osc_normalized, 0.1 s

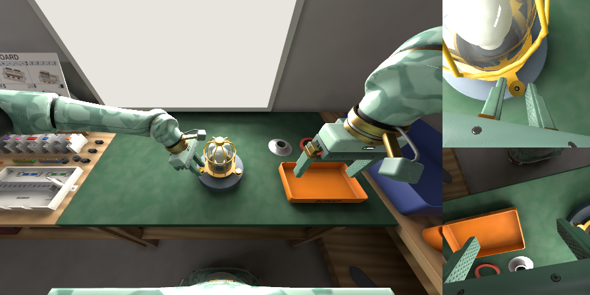R 339 -233 243, 0 0 -100, 0 100 0, 110. L 458 78 72, -8 -42 -90, -98 18 0, 29. Base. Head 0 49. Camera 162 0 526, 66 0 -75, 0 -100 0

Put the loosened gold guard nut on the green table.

[0.000, 0.000, 0.000, 0.000, 0.000, 0.000, -1.00, 0.001, -0.003, 0.002, -0.006, 0.001, -0.079, 0.48, 0.000, 0.000, 0.000, 0.000, 0.000]
